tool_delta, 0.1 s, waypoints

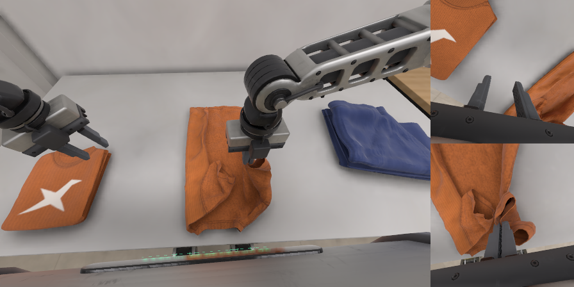R 81 344 195, 2 100 0, 100 -2 9, 2. L -288 313 206, 17 98 12, 79 -21 58, 39. Base. Head -4 55. Camera 1275, 0 82 57, 100 0 0

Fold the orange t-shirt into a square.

R502467510485499508498 L500501500 B500500500 E500500
